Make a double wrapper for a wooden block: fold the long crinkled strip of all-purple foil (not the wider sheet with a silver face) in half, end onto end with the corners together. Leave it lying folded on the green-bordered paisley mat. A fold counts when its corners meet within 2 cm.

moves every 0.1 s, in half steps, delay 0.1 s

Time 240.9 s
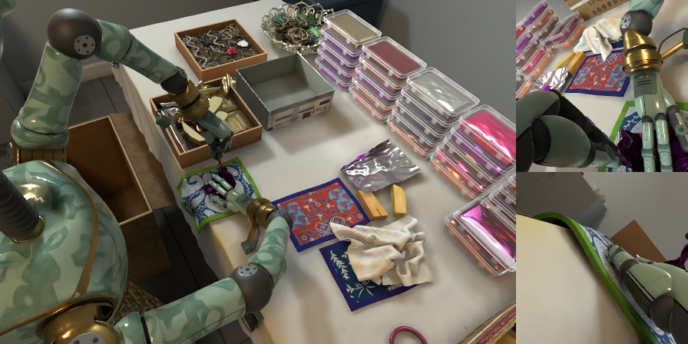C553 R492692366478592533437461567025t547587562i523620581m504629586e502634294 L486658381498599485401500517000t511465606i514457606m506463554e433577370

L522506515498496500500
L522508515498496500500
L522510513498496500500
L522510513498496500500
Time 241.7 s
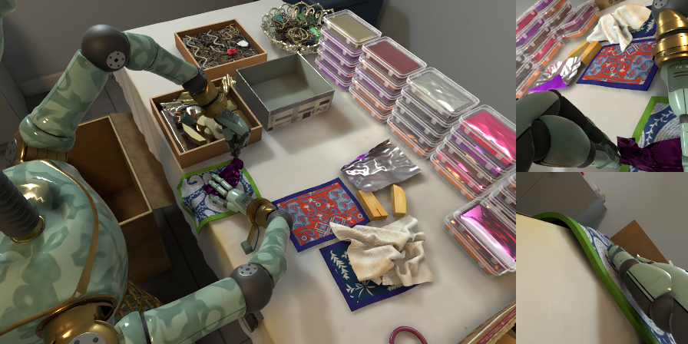C553 R492692366478592533437461567025t547587562i523620581m504629586e502634294 L495663387498598481401500512000t511465606i514457606m506463554e442586373

L513518508498496500500
L513516506498496500500
L511512504498498500500
L507508503
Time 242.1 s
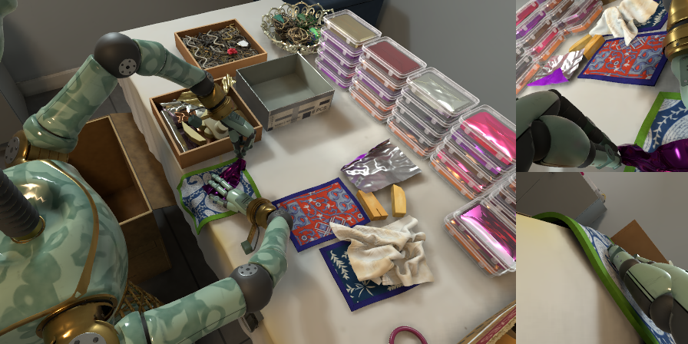C553 R492692366478592533437461567025t547587562i523620581m504629586e502634294 L499666389498598479400500510000t511465606i514457606m506463554e445590375

hold
hold
hold
R497500496
R500496498497498496500
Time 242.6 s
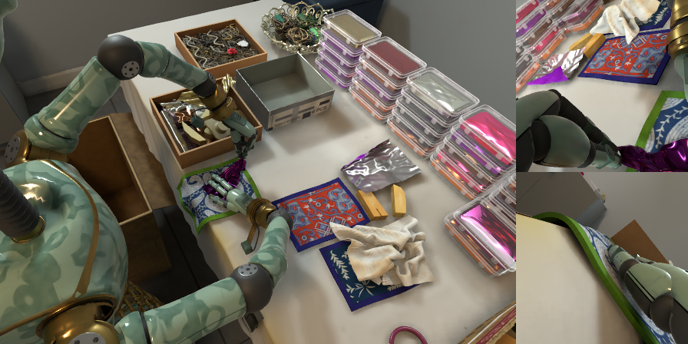C553 R492691366478592533437461567025t547587562i522620582m504629586e502634293 L499667389498598479400500510000t511465606i514457606m506463554e445590375

R502490498i500495505
R502484500500498498500m500500499
R505486503500496500500i500498503
R507490505500494500500i500502499
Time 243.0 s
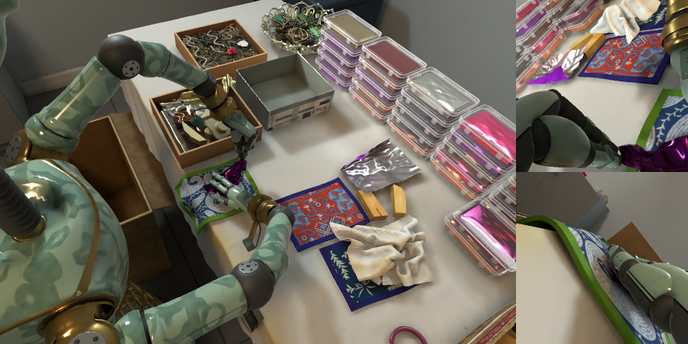C553 R494689367478592532435462565022t547587562i522616586m504628586e502633295 L499667389498598479400500510000t511465606i514457606m506463554e445590375

R507496507500494498500i500504496
R507500507500494498500i500504495
R504504501500496500500i500502497
R500508498i500499500
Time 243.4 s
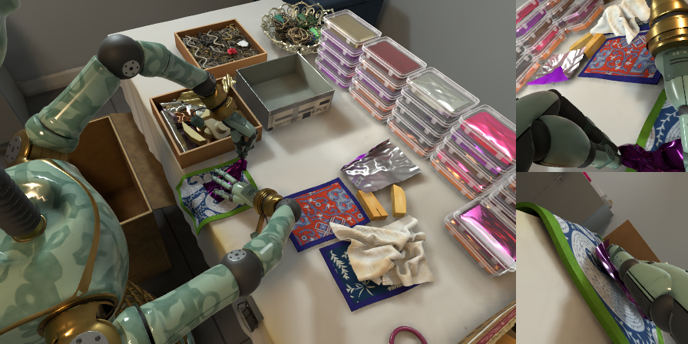C553 R496689369477593530432463563024t547587562i522619584m504628585e497636301 L499667389498598479400500510000t511465606i514457606m506463554e445590375

R497510496
R495512493i501503496
R493510491
R493508493i501502497
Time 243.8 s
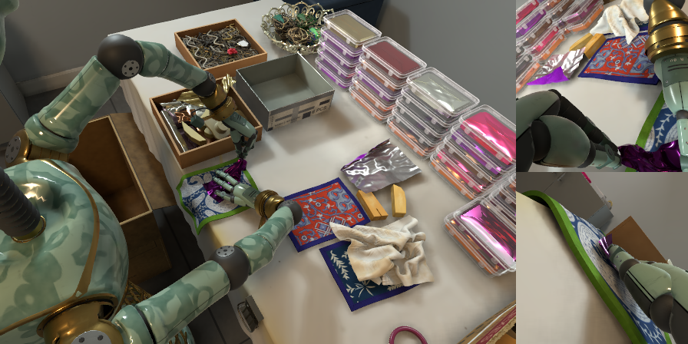C553 R496691369477592531432462563025t547587562i522620582m504629585e493640304 L499667389498598479400500510000t511465606i514457606m506463554e445590375

Ri501500499
Ri501500499m500500501
Ri501500498
Ri502500498
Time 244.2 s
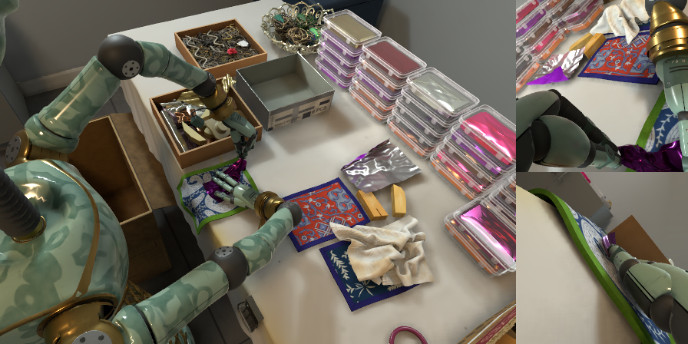C553 R496692369476592531432461563026t547587562i522621581m504630585e492641304 L499667389498598479400500510000t511465606i514457606m506463554e445590375

Ri502500497m500499502
L495498497
L493496495
Ri501499500m499497503 L487490492502500500500
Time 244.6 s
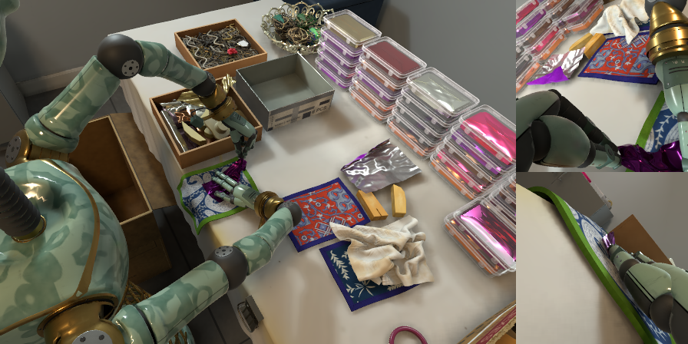C553 R496692369477592531432462563026t547587562i523621578m504630584e492641304 L498666389498598479400500510000t511465606i514457606m506463554e444589375

Ri499499502 L482486489504502499500
Ri499499503 L478484487504502499500
Ri499499503 L476486485504502499500
Ri499498504m500497503 L475488483504504499500
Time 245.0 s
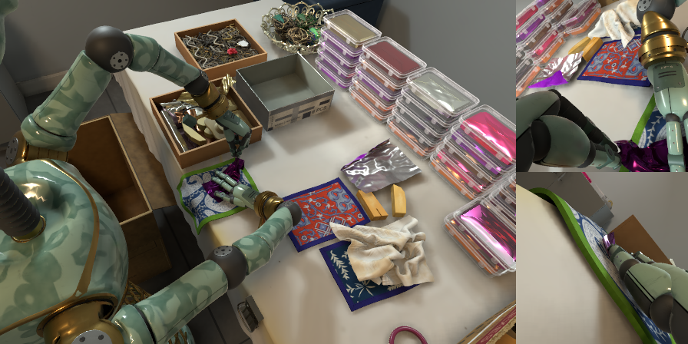C553 R496692369477592531432462562026t547587562i523621579m503630584e492641304 L494663387499598482401500511000t511465606i514457606m506463554e440585374

Ri499499503 L475490482504504499500
Rm500497503 L473492482504504499500e490486489
Ri500498503m500497504 L471494480504504499500
L471498480502504502500
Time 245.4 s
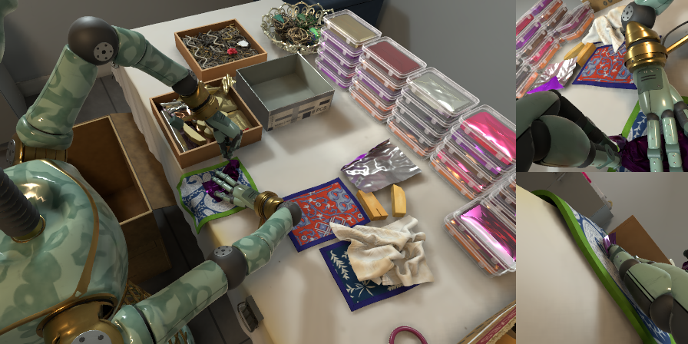C553 R496692369477592531432462562026t547587562i522622580m503630584e492641304 L488661383499599485401501514000t511465606i514457606m506463554e436580371

L473502480502504502500
Rm501496504 L475506480502504500500
L474508478502504500500
L475512480502504500500
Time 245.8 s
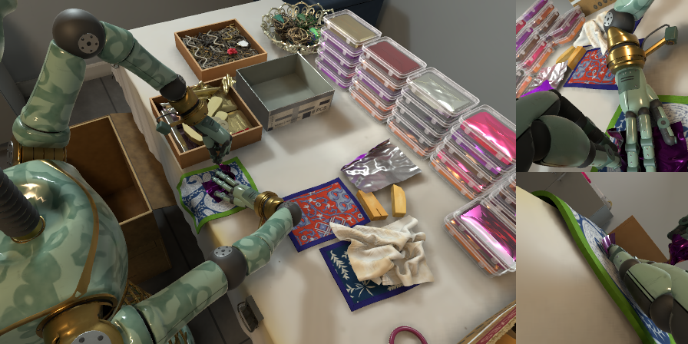C553 R496692369476592531432462562026t547587562i522621581m503629585e492641304 L482662379498599487401500517000t511465606i514457606m506463554e432578372

Ri500498502 L479512481
L481514483502504500500
Ri500498501 L483516484
L485518484502502500500
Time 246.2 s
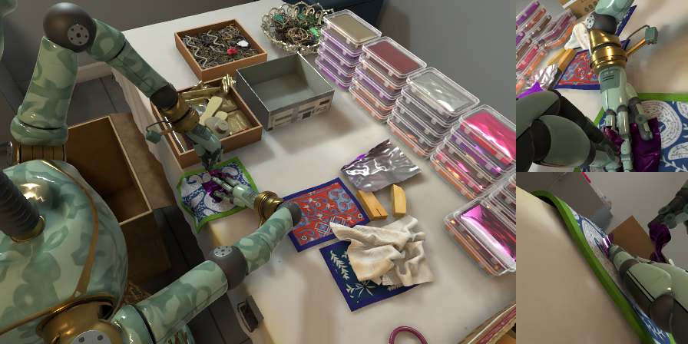C553 R496692369476592531432462562025t547587562i522621581m503629585e492641304 L478665376498599488402501519000t511465606i514457606m506463554e428578376

Ri501497502 L486520486502504500500e498512516
Re489508508 L488518488e500512516
Rm501496504e487510510 L490516487
L490516489502502500500
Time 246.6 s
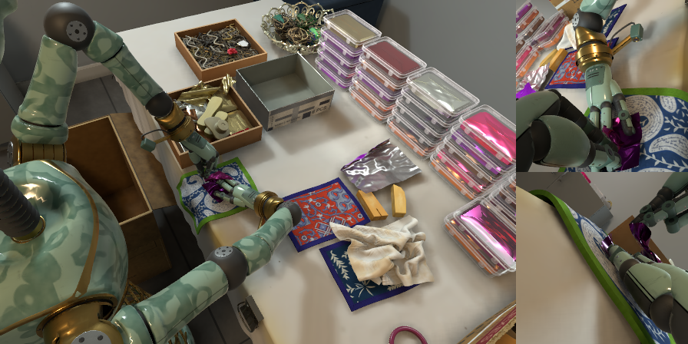C553 R496692369476592531432461562025t547587562i523620580m504629585e491641304 L476669374498599489402501521000t511465606i514457606m506463554e426581381

Ri500498503 L493514491
L493512493
L495508495
Ri500497504m500496505
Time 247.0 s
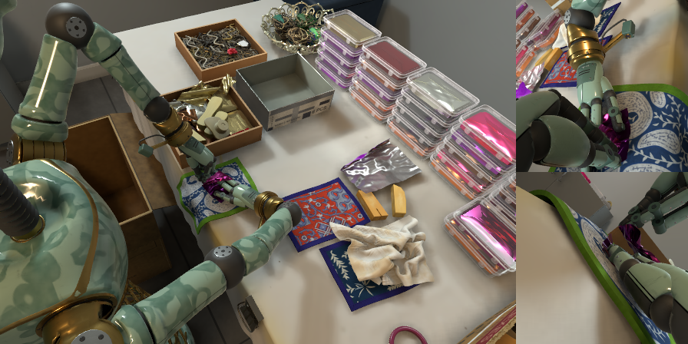C553 R496692369476592531432461562025t547587562i523621581m504629585e492641304 L475672373498599490402501522000t511465606i514457606m506463554e424583385

L497502494
hold
hold
hold
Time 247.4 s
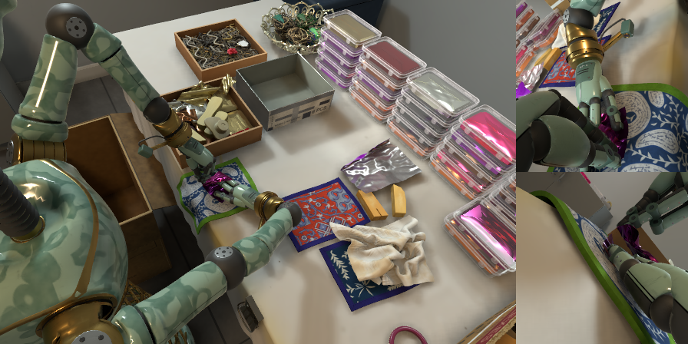C553 R496692369476592531432461562025t547587562i522620581m504629586e492641304 L475672373498599490402501522000t511465606i514457606m506463554e424583385

hold
L499502496
L499504496
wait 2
Re484508513 L497502494497500496500
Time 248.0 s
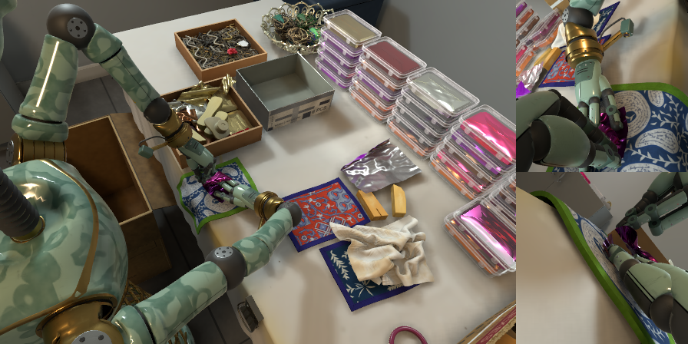C553 R496692369476592531432461562025t547587562i522620581m504629586e492641304 L475672373498599490402501522000t511465606i514457606m506463554e424584385

Rm499497504 L497504494497500490500
L497508494495500482500
L499510494496500476500e520512501
Re502500500 L501512496496498476500e526516500
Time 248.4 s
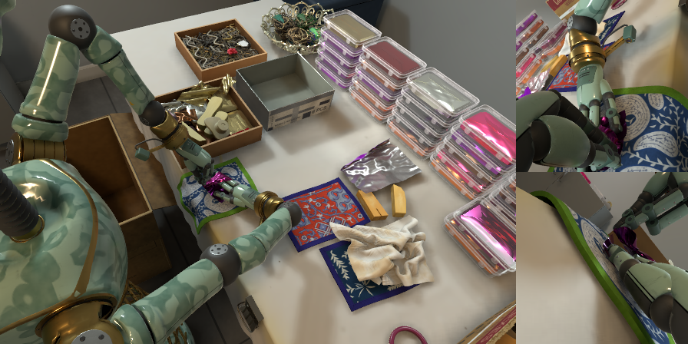C553 R496692369476592531432461562025t547587562i522620581m504629586e489643306 L475674372511598486403513522000t511465606i514457606m506463554e425585387

Rm499497503e511496492 L501512496494498477500e542518494
L501512496495500481500e554516484
L501510496498500484500e555518478
Rm499496503e502500498 L501510496498500488500e551520478
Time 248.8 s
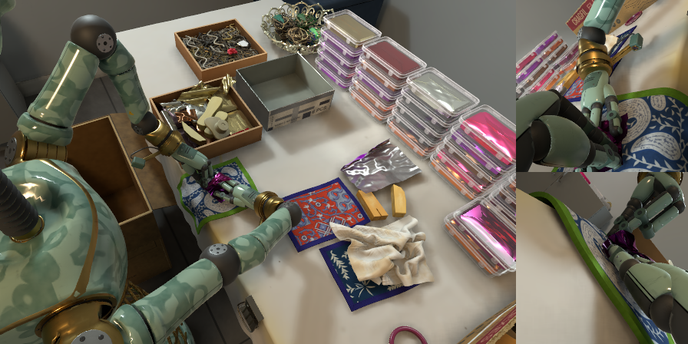C553 R496691369476592531432461562024t547587562i522620582m504628587e488643307 L476676372525595483406528520000t511465606i514457606m506463554e435589384

Ri501498502m499496502 L501508496499500490500e544522481
Re507496495 L501506496499500492500e530518487
Rm499498499 L501504496499500494500e519514493
Re504498497 Le510508497
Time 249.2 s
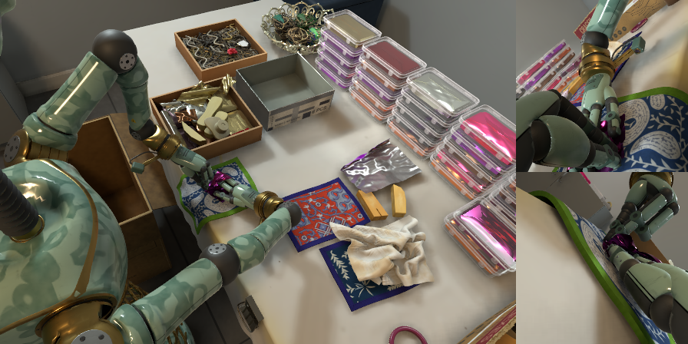C553 R496692369476592531432461562025t547587562i522621581m504628585e491642305 L477677371531593482408535520000t511465606i514457606m506463554e442592381

hold
Ri502498503m499499501 L500502498
hold
Rm499500502
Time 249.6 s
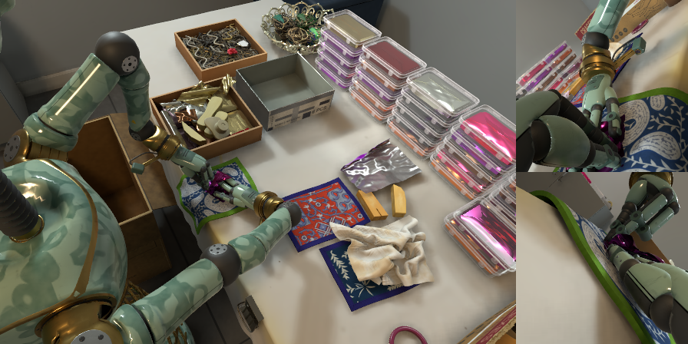C553 R496692369476592531432462562025t547587562i522621581m504628584e490642306 L477677371531593482408535520000t511465606i514457606m506463554e442592380

Rm499499503
Ri502498502m499498504
Rm499497504e507496495 L500504498
R497500494e517492489
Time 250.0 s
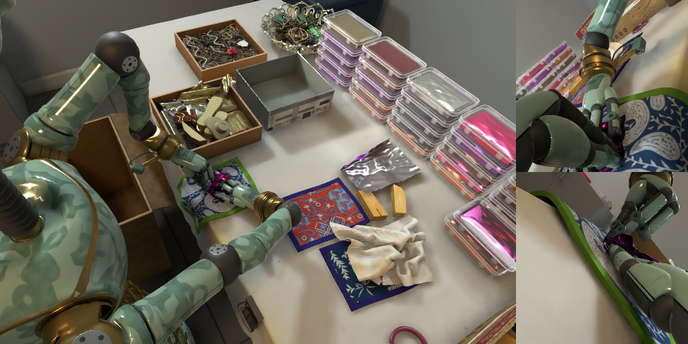C553 R496692369476592531432462562025t547587562i523621581m504629585e490642305 L477677371532593482408535520000t511465606i514457606m506463554e442592381

R497496492i501497503e526488482
R500494488i501497503e529484477
R504496483
R509498480500502498500
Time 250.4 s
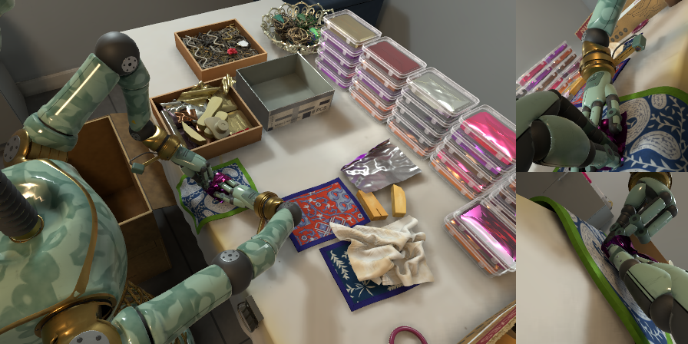C553 R496691367477592531432462563024t547587562i523619582m503628587e496639300 L477677371532593482408535520000t511465606i514457606m506463554e442592380

R511498478
R513498476500502500500m500499501
R512498474500504500500i500499501
R512498474500504500500
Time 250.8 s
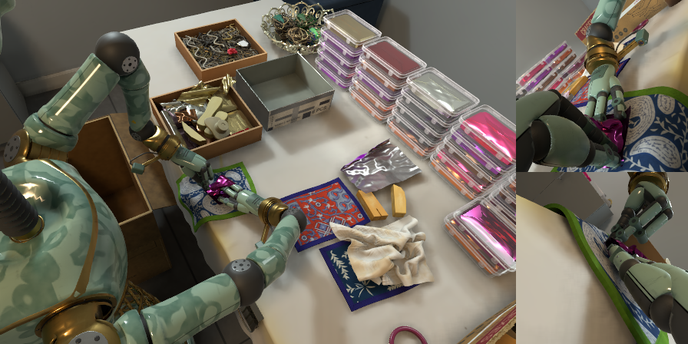C553 R499691363478592531433462564024t547587562i523619583m503627587e501637295 L477677371532593482408535520000t511465606i514457606m506463554e442592380

R514498474500504500500m501500500
R516500473500504500500i499500500
R516500471500504500500m500501499
R516498469500504500500i499501499
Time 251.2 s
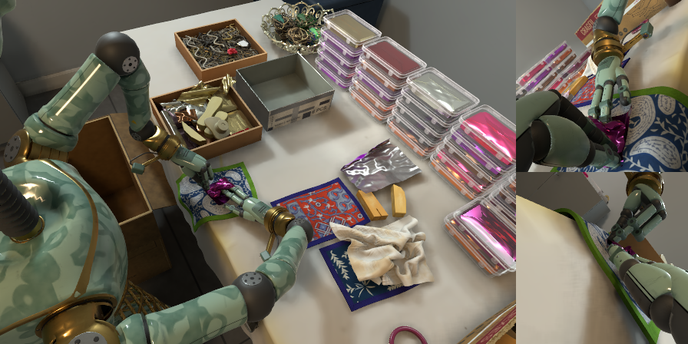C553 R503691358479592532435462566024t547587562i523619583m504628587e504635289 L477677371532593482408535520000t511465606i514457606m506463554e442592380

R516496469500506500500m500501499
R515492467498506498500i500501499
R511484466498506498500
R507474465495508497500
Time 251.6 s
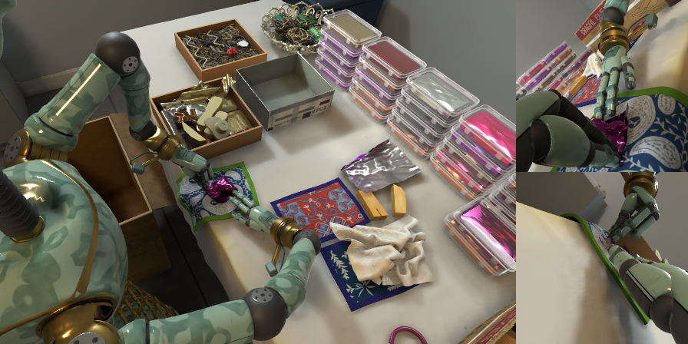C553 R507689351481593532438463569025t547587562i522620582m504629586e508632281 L477677371532593482408535520000t511465606i514457606m506463554e442592380

R501470464493508495500
R495466464493506495500
R489464465493506495500
R486468472493504495500
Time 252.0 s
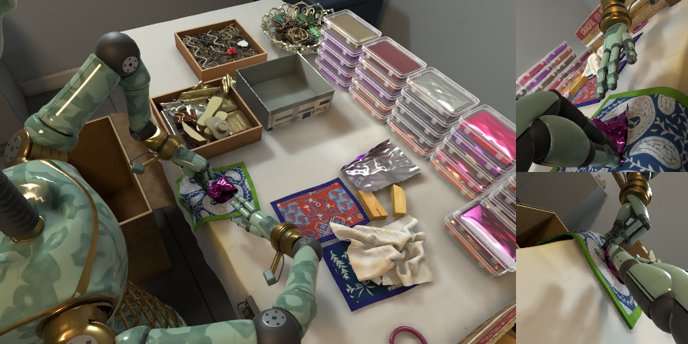C553 R507682343487595528441470575025t547587562i522620582m504629586e510621271 L477677371532593482408535520000t511465606i514457606m506463554e442592381

R487476480495502497500
R492484487498502498500
hold
hold
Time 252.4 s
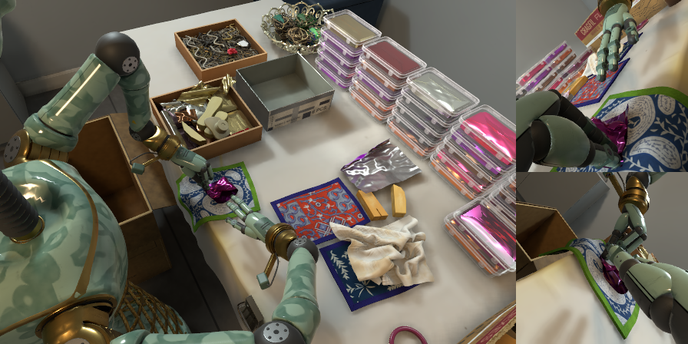C553 R505678340489596526442472576025t547587562i522620582m504629586e510617268 L477677371532593482408535520000t511465606i514457606m506463554e442592380

hold
R501506504500498502500 L498504498501500504500
R505514509502496502500 L500504498501500508500
R511522519504494501500 L502504498502500514500
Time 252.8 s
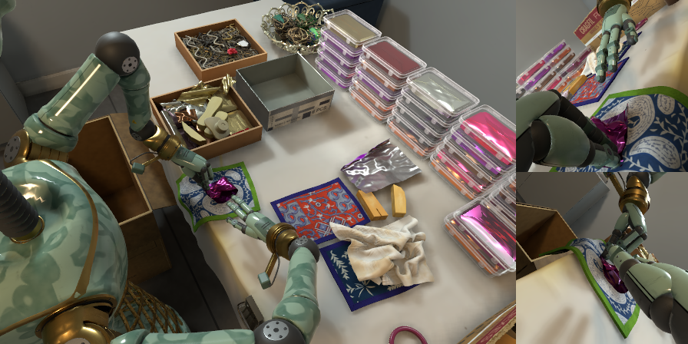C553 R506679341488596527441471575025t547587562i522620582m504629586e510619269 L477677371529594483407532520000t511464606i514456606m506463554e443591379

R514528524505492503500 L502504498505500519500
R514530526505492505500 L502506498505500521500
R510530527505492503500 L500506500505500521500
R500524526504494501500 L500506500502500516500
